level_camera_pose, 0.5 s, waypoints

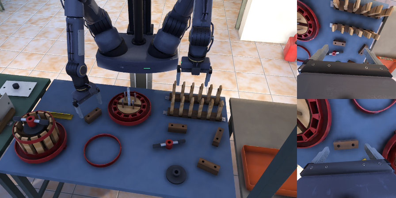R -278 860 804, 13 99 -11, -63 0 -78, 110. L 192 684 792, 0 100 0, 100 0 -5, 110. Base. Camera 931, 0 70 71, 100 0 0
R431715451513599489437500422110 L548671448500600500600500495110 B500500500

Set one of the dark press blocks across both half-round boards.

R431716451513599489437500422110
